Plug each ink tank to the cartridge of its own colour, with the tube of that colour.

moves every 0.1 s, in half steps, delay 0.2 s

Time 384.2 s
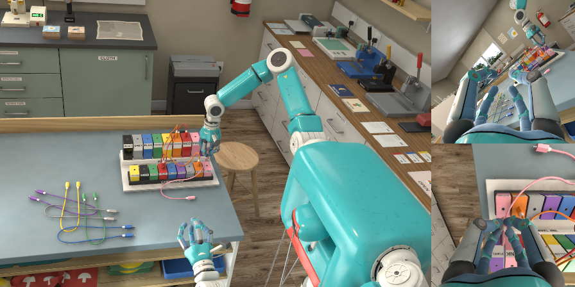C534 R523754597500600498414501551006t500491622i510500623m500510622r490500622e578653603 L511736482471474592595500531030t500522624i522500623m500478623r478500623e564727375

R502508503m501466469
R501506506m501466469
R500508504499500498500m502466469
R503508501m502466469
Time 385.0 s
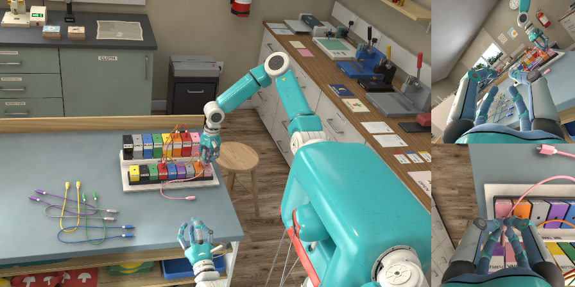C534 R524759596500600497414502552006t500491622i510500623m500510622r490500622e577657605 L511736481471474592595500531030t500522624i522500623m500478623r478500623e564727375

Rt501531471m501459452
R504508502i458500450m501459452
R504516502499500498500
R505522504
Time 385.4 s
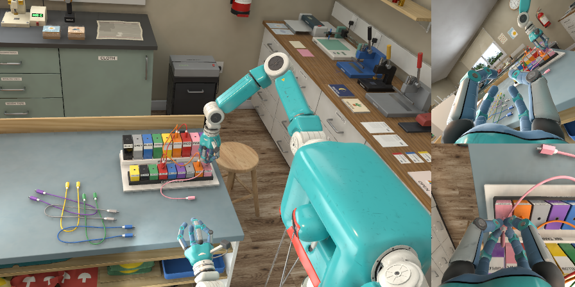C534 R524759596501600497414502551005t500491621i509500622m500510622r491500622e577657605 L511736481471474592595500531030t500522624i522500623m500478623r478500623e564727375

R507526505500500496500
R507528505
hold
hold
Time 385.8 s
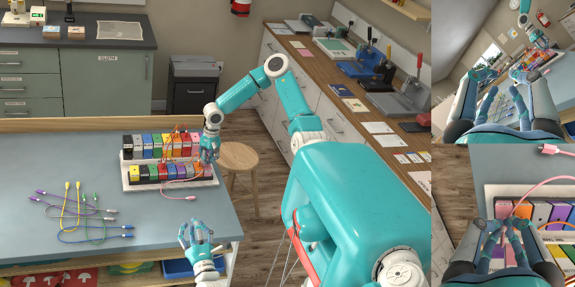C534 R524761596502600497414503551005t500491621i509500622m500510621r491500622e577660606 L511736481471474592595500531030t500522624i522500623m500478623r478500623e564727375

hold
R505514504
R504508502
R501502502500500500500
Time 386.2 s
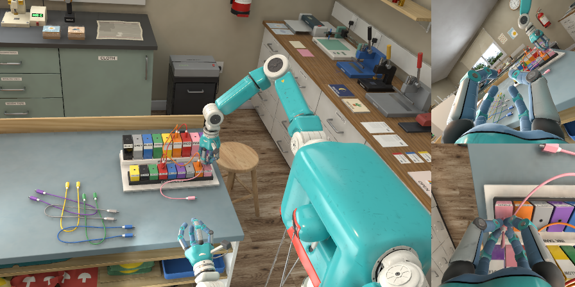C534 R524761596502600497414503551005t500491621i509500622m500510621r491500622e577660606 L511736481471474592595500531030t500522624i522500623m500478623r478500623e564727375

R501496502
R501494502
Rt500530473i459500454m500460457r540500456
R501496502501500502500i458500453m500460455r540500455
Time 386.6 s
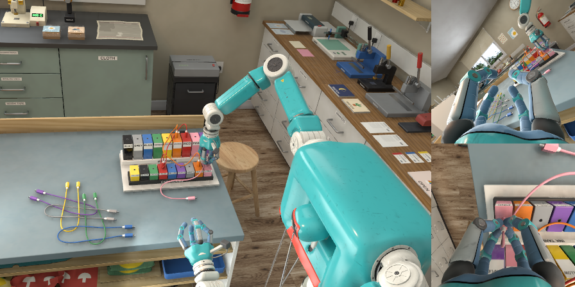C534 R524760596502600497414503551005t500491621i509500622m500510622r491500622e577659606 L511736482471474592595500531030t500522624i522500623m500478623r478500623e564728375

Rt500531471i458500450m500459453r541500452
hold
hold
Rt500524481i465500468m500466470r534500470
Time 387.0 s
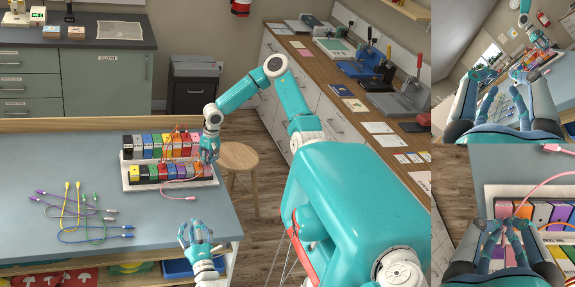C534 R524760596501600497414502551005t500491621i509500622m500510622r491500622e577659606 L511736482471474592595500531030t500522624i522500623m500478623r478500623e564727375

Rt500508495i487500493m500488493r512500493
Rt500499500i501500500m500501500r499500500
R501498502t500498500i502500500m500502500r498500500
Rt500497499i502500499m500502499r498500499
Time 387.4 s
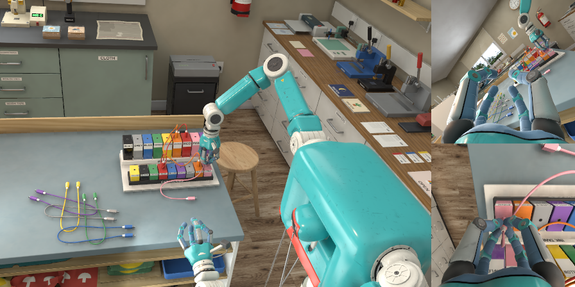C534 R524760596501600497414502551007t500490622i511500623m500511622r490500622e577658606 L511736482471474592595500531030t500522624i522500623m500478623r478500623e564727375

Rt500496499i504500499m500503499r496500499
Rt500493500i507500499m500506500r494500500
Rt500495501i507500500m500506501r494500501
R502498499t500497502i504500501
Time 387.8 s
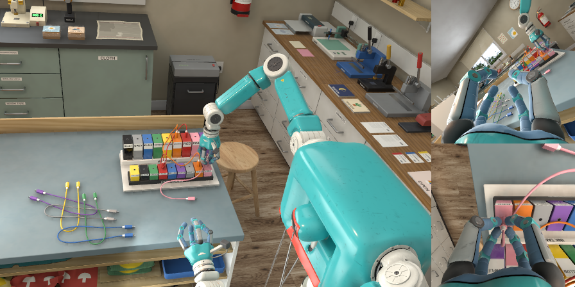C534 R524760596501600497414502551017t500484621i515500622m500515622r485500622e577659606 L511736482471474592595500531030t500522624i522500623m500478623r478500623e564727375

R502494499t500494501i506500501m500507501r493500501
R502478499t500493501i507500501m500508501r492500501
R502456499
R502426499507500501500
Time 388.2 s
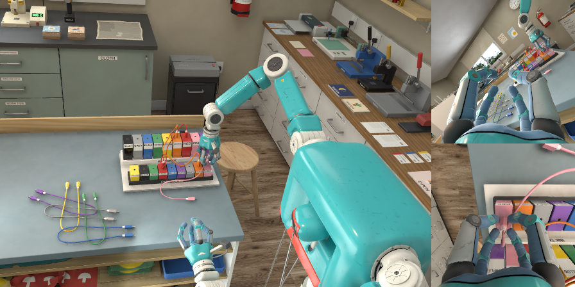C534 R524759596501600497414502551031t500477623i523500623m500522623r478500623e577657605 L511736482471474592595500531030t500522624i522500623m500478623r478500623e564727375

R501406497514500504500i501500500
R502404496517500506500t500499500
R503416498519500505500
R502436499515500503500
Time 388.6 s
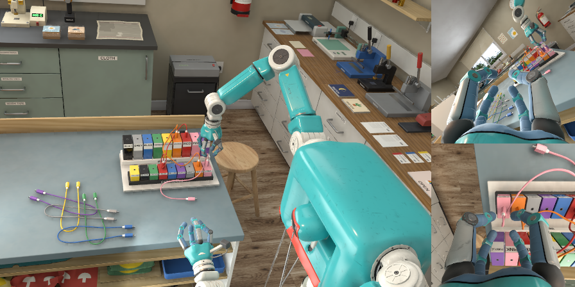C534 R524741596498600506414496551038t500475623i526500623m500526623r474500623e581642597 L511736482471474592595500531030t500522624i522500623m500478623r478500623e564727375

R500458500511500503500
R500478500
hold
hold
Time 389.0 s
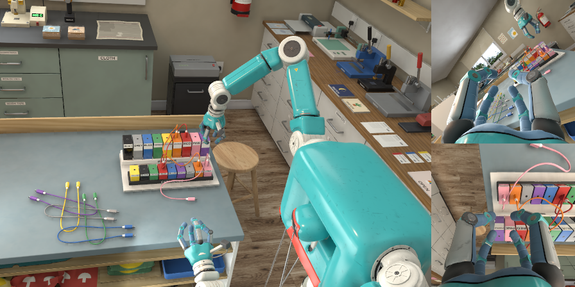C534 R524731596496599515414489550038t500474623i526500623m500526623r474500623e584635591 L511736482471474592595500531030t500522624i522500623m500478623r478500623e564727375

hold
hold
L502498499500498500500 B498500499
B490500500
B477500501
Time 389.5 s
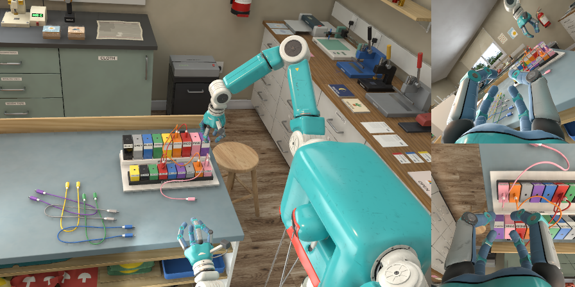C534 R524731596496599515414489551039t500474623i526500623m500526623r474500623e584635591 L511736482470474592595500531030t500522624i522500623m500478623r478500623e565728375

B468500503
B469500504
B481500504
hold
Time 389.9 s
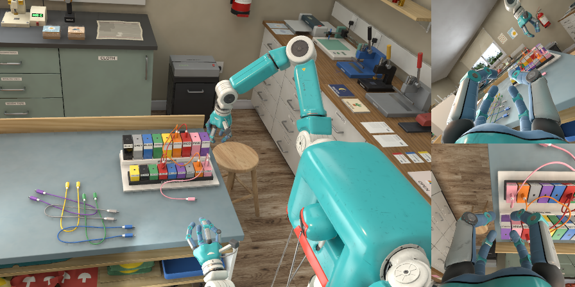C534 R537731599496599515414489551039t500474623i526500623m500526623r474500623e596635594 L524735484470474592595501531030t500522624i522500623m500478623r478500623e576728377

hold
hold
hold
hold
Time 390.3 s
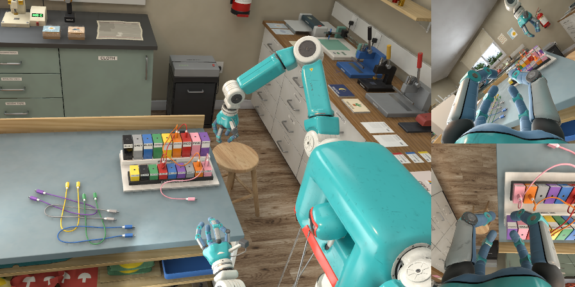C534 R535731598497599515414490550039t500474623i526500623m500526623r474500623e596635594 L523736483469474591595500532030t500522624i522500623m500478623r478500623e579728377

hold
hold
hold
R502498499499494498500
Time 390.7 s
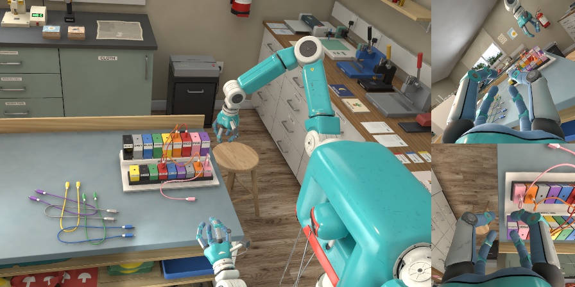C534 R536731598496599515414489550039t500474623i526500623m500526623r474500623e596635594 L524736484469474591595500532030t500522624i522500623m500478623r478500623e579728377

R494502494496486498500e499520519
R486508487494480497500e499534531
R481510483493472495500e496546537
R477510476493462495500e489556541
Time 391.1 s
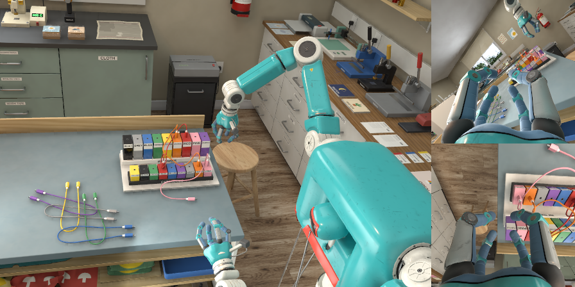C534 R534732597497599512410492542039t500474623i526500623m500526623r474500623e596639598 L524736484469474591595500532030t500522624i522500623m500478623r478500623e579728377

R469512469491454496500e483568542
R462512462491450496500e474578540
R458510455493446495500
R454506448493442495500
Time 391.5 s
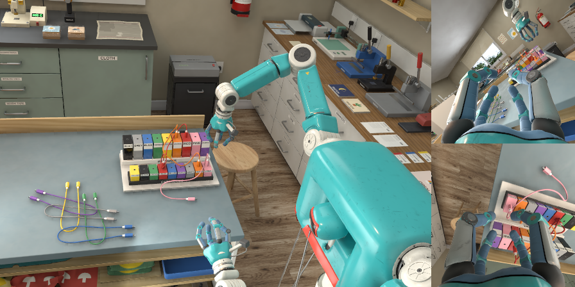C534 R527735590498600504401497511039t500474623i526500623m500526623r474500623e593653607 L524736484469474592595500532030t500522624i522500623m500478623r478500623e579728377

R452504440494440497500e443586514
R452498435495440498500
R454492434497442499500
R457490437500446500500
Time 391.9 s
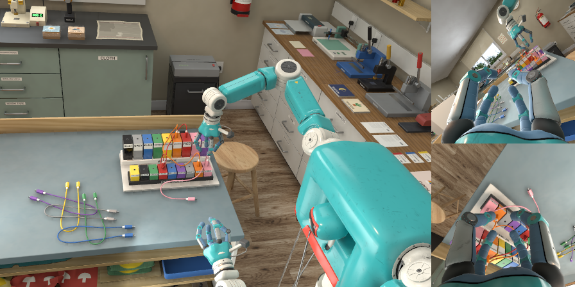C534 R518736579500600500404500472039t500474623i526500623m500526623r474500623e581671610 L524736484469474591595500532030t500522624i522500623m500478623r478500623e579728377

R462486441501452502500
R469484446501460502500
R479484455500468500500
R487488468500478500500
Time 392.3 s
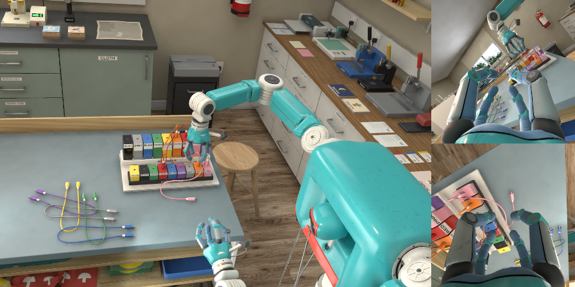C534 R508734564500600499424500435039t500474623i526500623m500526623r474500623e568683605 L524736484469474591595500532030t500522624i522500623m500478623r478500623e579728377

R493492483500488500500
hold
hold
R503498501501500502500
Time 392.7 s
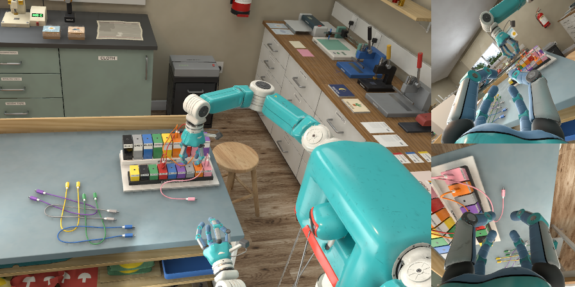C534 R506732559500600500432500427039t500474623i526500623m500526623r474500623e564685603 L524736484469474591595500532030t500522624i522500623m500478623r478500623e579728377

hold
R503500501
R501520502
R500546500
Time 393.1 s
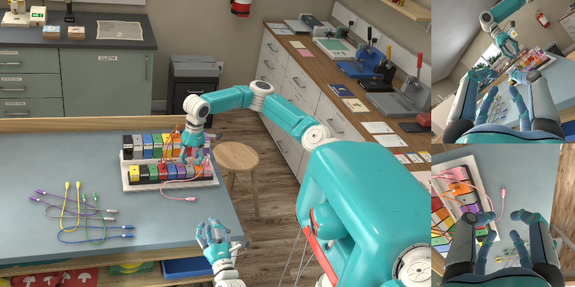C534 R506733559500600500432500426039t500474623i526500623m500526623r474500623e564685603 L524736484469474591595500532030t500522624i522500623m500478623r478500623e579728377

R497578499
R497600502
R498604501
R500592500
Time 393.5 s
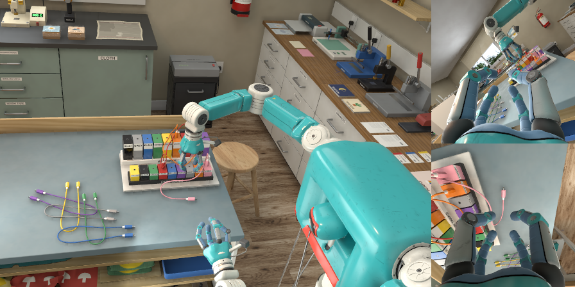C534 R505746559500600500432500427039t500474623i526500623m500526623r474500623e564692603 L524736484469474592595500532030t500522624i522500623m500478623r478500623e579728377

R500568500
R500544500
R500522500
hold
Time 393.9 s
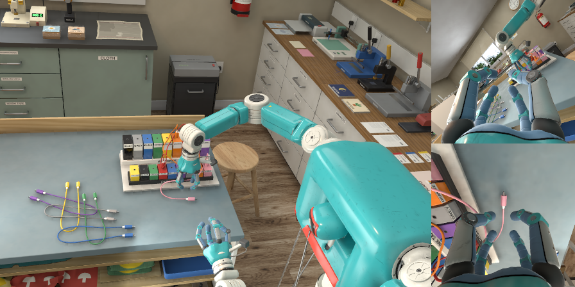C534 R505764559500600500432500427039t500474623i526500623m500526623r474500623e563700601 L524736484469474592595500532030t500522624i522500623m500478623r478500623e579728377

hold
hold
R501496502
R501498502
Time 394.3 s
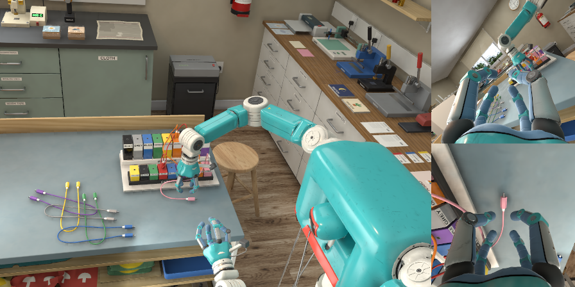C534 R505766559500600500432500427039t500474623i526500623m500526623r474500623e563700601 L524736484469474592595500532030t500522624i522500623m500478623r478500623e579728377

R503512501498502505500
R504528500496502509500
R505542502495502512500
R505552502495504512500
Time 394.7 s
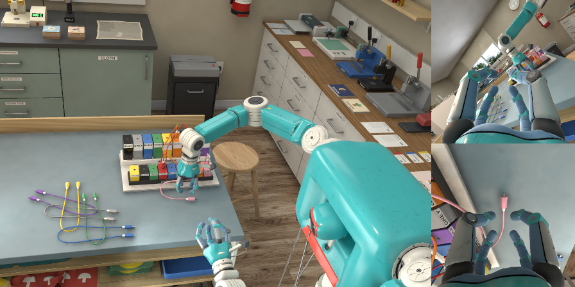C534 R505769559496600499431497427039t500474623i526500623m500526623r474500623e565701602 L524736484469474592595500532030t500522624i522500623m500478623r478500623e579728377

R504544500495502507500
R502528499
R500514500
hold
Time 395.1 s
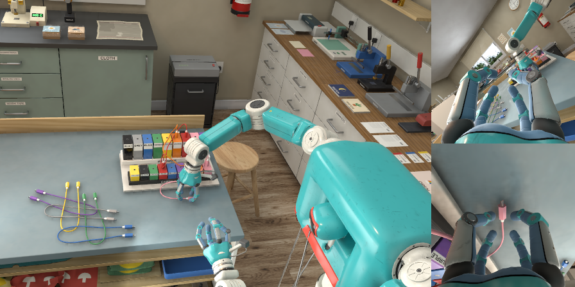C534 R505778559491599496431491428039t500474623i526500623m500526623r474500623e567705603 L524736484469474592595500532030t500522624i522500623m500478623r478500623e579728377

hold
L500498500
hold
hold
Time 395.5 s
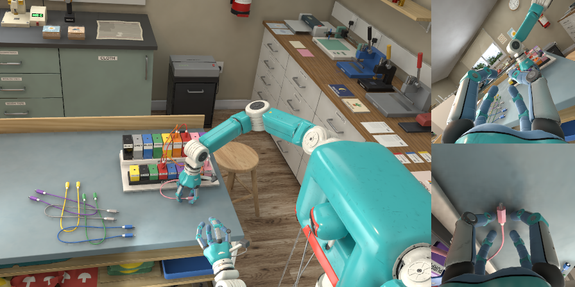C534 R505779559491599496431491428038t500475623i526500623m500526623r474500623e567706602 L524736484469474592595500532030t500522624i522500623m500478623r478500623e579728377

R497500499504494500500
R496500500507490501500t500503501i495500500m500495500r505500500
R497498502505492502500t500511500i487500500m500488500r513500500
Rt500512500m500487500
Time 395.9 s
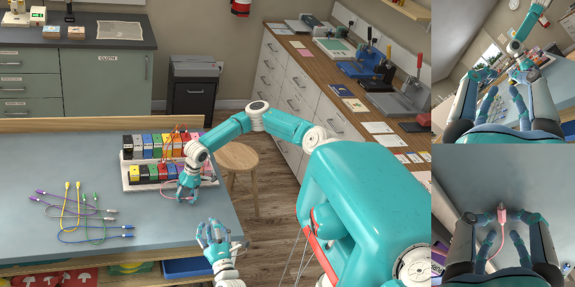C534 R505779559491600498433493426038t500475623i526500623m500526623r474500623e566706602 L524736484469474592595500532030t500522624i522500623m500478623r478500623e579728377

Rt500504499i495500498m500495498r505500498
Rt500507497i490500495m500489495r511500495
Rt500511494i485500492m500486492r515500492
R502498499i485500493m500486493r514500493
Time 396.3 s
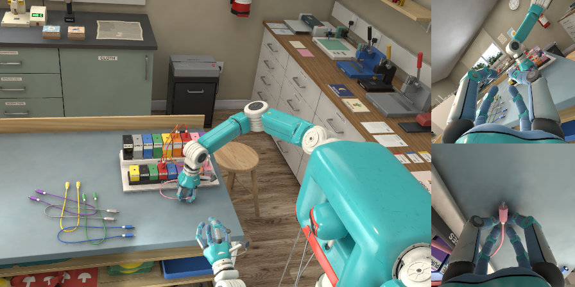C534 R505779559491600499435493425017t500484623i515500622m500514622r487500622e566706602 L524736484469474592595500532030t500522624i522500623m500478623r478500623e579728377

Rt500510495i485500493
Rt500510495
Rt500507497i490500495m500498499r503500498
Rt500504499i494500498m500502502r499500501
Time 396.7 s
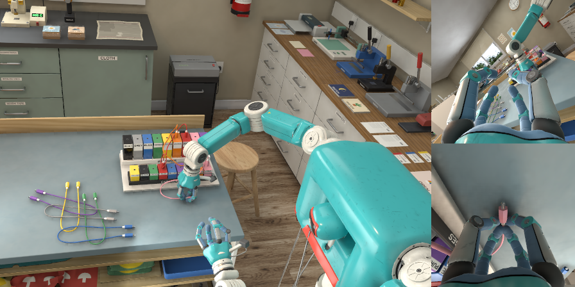C534 R505779559491600499435493425007t500486622i513500622m500506619r493500619e566706602 L524736484469474592595500532030t500522624i522500623m500478623r478500623e579728377

R500494500
R500476500m500501501
R502452499500502500500t500506498i493500497m500499500r502500500
R502422492499514498500
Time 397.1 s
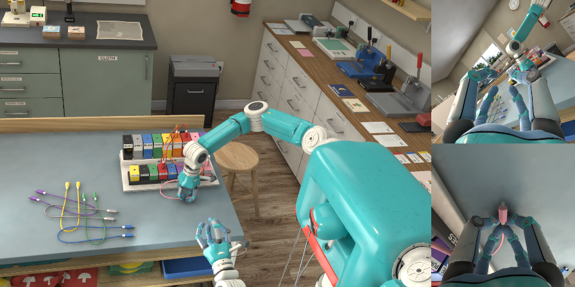C534 R505779559491600499435493425010t500485623i514500623m500508620r492500620e566705602 L524736484469474592595500532030t500522624i522500623m500478623r478500623e579728377

R504402482498528497500
R506400469497546495500
R508408461496562493500 L500496504
R508414457498568492500 L494492522
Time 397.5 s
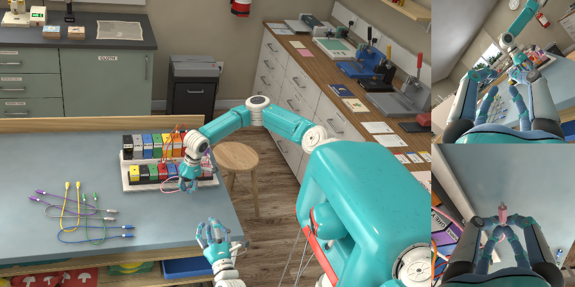C534 R505761557492600500424494435010t500485624i514500623m500508621r492500621e564698602 L524736484469474592595500532030t500522624i522500623m500478623r478500623e579728377

R507418455499570494500t500506497i492500496m500498499r502500498 L485484546
R505420456502570496500i492500497m500499499r501500499e464480472 L473476578
R503420461509570500500m500498499r502500499 L465470600
R499418466517568506500t500507496i490500495m500497498r504500498e455464461 L465468605
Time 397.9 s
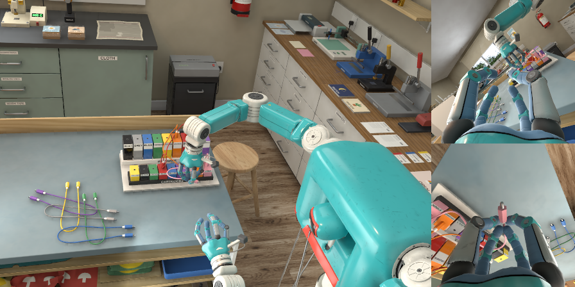C534 R506741546498600502401498487009t500485623i514500623m500508620r492500620e558694598 L520733493469474592595500532030t500522624i522500623m500478623r478500623e575727386

R497422467524564514500t500506497i491500496m500498499r502500499e456448458 L468472594
R499432466523556517500e461442455 L476480567
R501446465519546517500e467446459 L486484545
R506476467512526509500t500502499i496500498m500497498r503500498e477462467 L494492522
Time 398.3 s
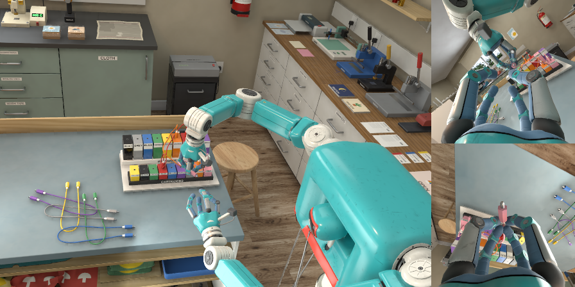C534 R506726540494598517405490528004t500490621i509500620m500508620r493500620e548684589 L514728512469474592595500532030t500522624i522500623m500478623r478500623e571721408

R509496467t500498502i504500503m500504503r495500503e484478477 L499494507
R507502480500502500500t500499500i500500501m500500501r501500500
Rt500504498i493500497m500493497r507500497
Rt500499501i502500501m500502501r497500501
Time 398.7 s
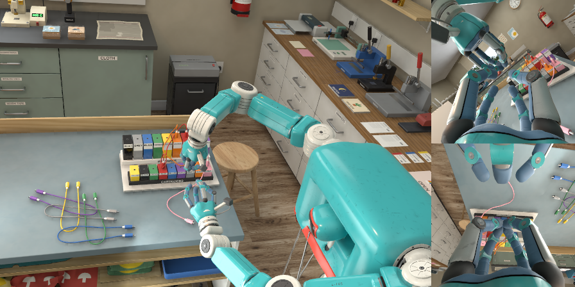C534 R507722533492596525411482542006t500490622i509500622m500509621r491500622e544678583 L512727516469474591595500532030t500522624i522500623m500478623r478500623e570721411

Ri504500502m500504502
R502504499499498498500t500491502i511500502m500510502r489500502 L503498494
R502522499496490498500t500485501i516500501m500516501r484500501e505496504 L510504473
R500546500493480492500e510500513 L520512450
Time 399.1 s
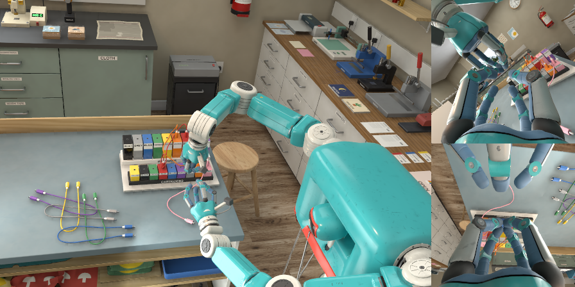C534 R507722533493597525411482543009t500489622i511500623m500511622r489500622e544679583 L512727516469474592595500532030t500522624i522500623m500478623r478500623e570721410

R498574501489466488500 L528520420
R498598501486458487500 L532524403
R498610501484454488500 L533526405
R498606501482452489500 L531522418
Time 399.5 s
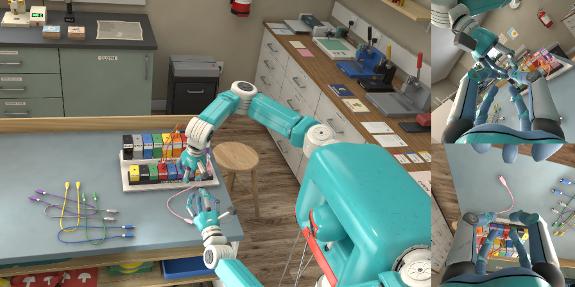C534 R506736532495598518404491526037t500475623i525500623m500525623r475500623e546683586 L517731502469474591595500532030t500522624i522500623m500478623r478500623e573727392

R498598501482456492500 L524516438500502500500
R498582501485464495500 L514508460
R499560503489474497500 L506502483
R501538502493482499500
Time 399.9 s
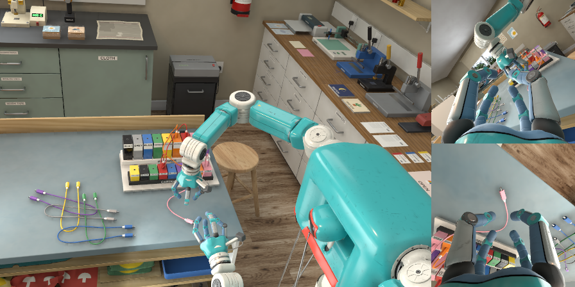C534 R506758532499600504400499494038t500474623i526500623m500526623r474500623e548693588 L522735486469474592595500532030t500522624i522500623m500478623r478500623e577728379

R502514499497492499500 L503496501
R502500499 L503496501
hold
hold
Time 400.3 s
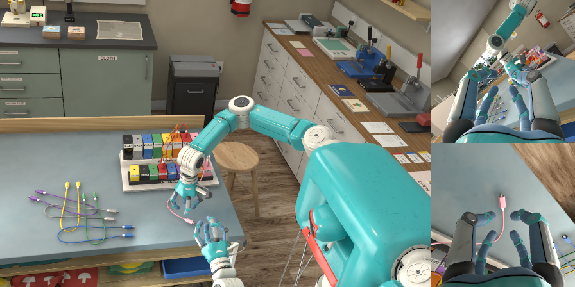C534 R505766532500600500402500483038t500474623i526500623m500526623r474500623e549696589 L523736485470474592595500531030t500522624i522500623m500478623r478500623e577728378

hold
R503512501501494506500
R504530500501488513500
R506546499502486515500
R504550500502488512500
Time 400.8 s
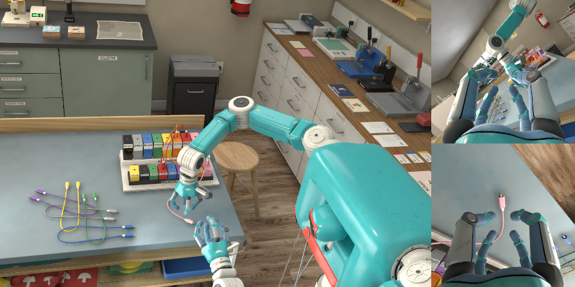C534 R505768532497600501402497480038t500474623i526500623m500526623r474500623e549697589 L523736485470474592595500531030t500522624i522500623m500478623r478500623e577728378

R503544498
R502530499499498503500
R501514502
hold
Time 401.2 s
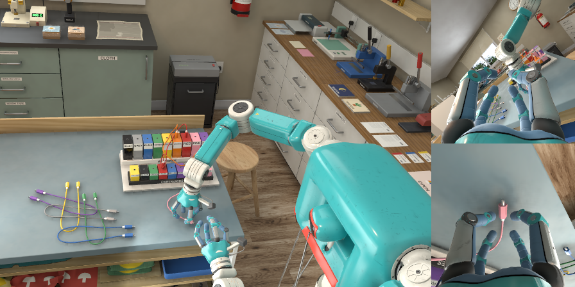C534 R506778532490599501404491473038t500474623i526500623m500526623r474500623e550702589 L523736485469474592595500531030t500522624i522500623m500478623r478500623e577728378

hold
Rt500499501
hold
R500500500t500498501
R498498501t500503501i496500500m500496500r504500500
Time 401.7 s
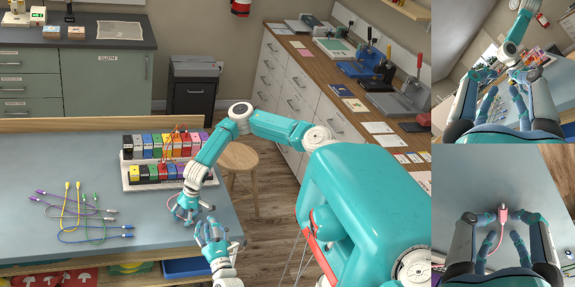C534 R506779532490599501404491473038t500475623i526500623m500526623r474500623e550702589 L523736485470474592595500531030t500522624i522500623m500478623r478500623e577728378

Rt500511500i488500500m500488500r511500500
Rt500512500i488500500m500488500r512500500
Rt500505499i495500499m500495499r505500499
Rt500504498i493500497m500493497r506500497
Rt500508495i487500493m500489494r510500494
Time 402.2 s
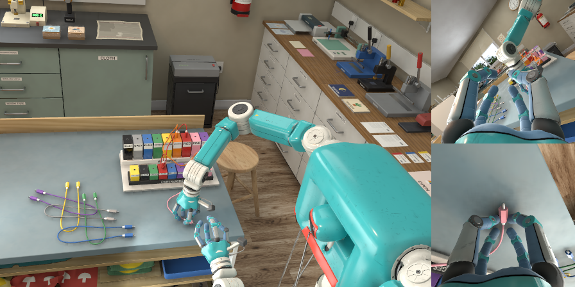C534 R506779532490599501404490473019t500484623i518500624m500516623r484500623e550702589 L523736485470474592595500531030t500522624i522500623m500478623r478500623e577728378

Rt500511494i484500491m500486492r513500493
Rm500490494
Rt500505499i493500497m500500501r500500501
Rt500503499i496500499m500503502r497500502
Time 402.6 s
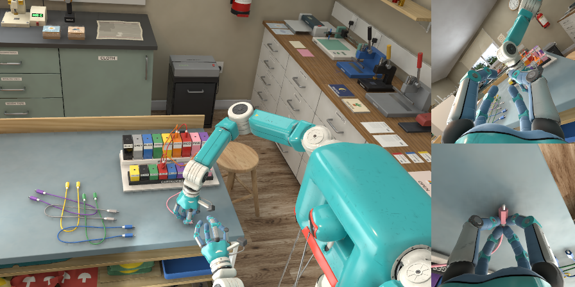C534 R506779532490599501404490473007t500486621i514500621m500506618r493500618e550702589 L523736485470474592595500531030t500522624i522500623m500478623r478500623e577728378

hold
R503494501i495500498
R503480501
R502458499500502500500t500504498i493500497m500499500r501500500
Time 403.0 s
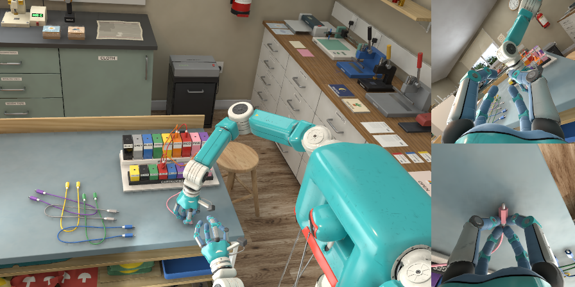C534 R506778532490599501404490473009t500486622i514500622m500509620r490500620e550702589 L523736485469474592595500531030t500522624i522500623m500478623r478500623e577728378

R502428499500508500500t500504499r502500500
R503404498498514497500i492500497m500497499r503500499 L500496504
R504392495496526493500t500505498i490500496m500496498r504500498 L494492522
R506390494498538492500t500507497i488500494m500495497r506500497 L486484545
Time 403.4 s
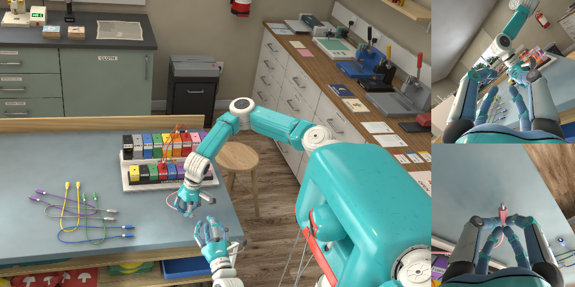C534 R506762531491600501402492481007t500488622i514500622m500508619r492500620e550696591 L522736486470474592595500531030t500522624i522500623m500478623r478500623e577728379

R506390499500546491500t500508496i487500493m500494497r506500497 L477476573
R505388502503550494500t500509496i485500492m500493497r507500497 L469470596501500502500
R501392513514552501500e490448487 L469468600
R497396523523552508500 L473472591
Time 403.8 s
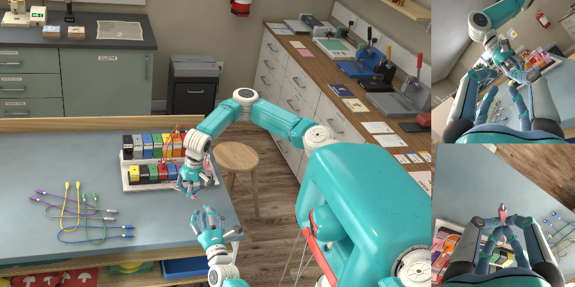C534 R507741531496600502401496511005t500488622i514500623m500506619r493500619e550686590 L517732500470474592595500531030t500522624i522500623m500478623r478500623e572726393

R496414521526544513500t500508495m500493496r507500496 L482480565
R500436512526534513500e488462479 L488486544
R505468493517520509500e487468477 L493490520
R509492479 L498494505
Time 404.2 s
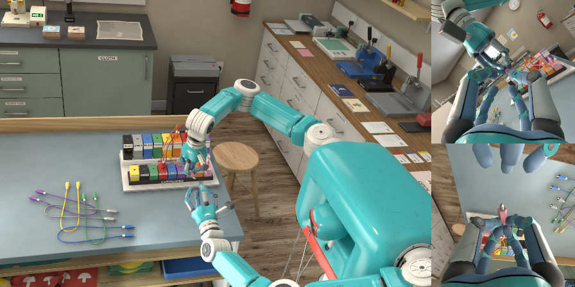C534 R506722535492597524411482542004t500489622i514500623m500506619r493500619e547676586 L513727516470473592595500531030t500522624i522500623m500478623r478500623e570721410

R507502484
hold
hold
hold
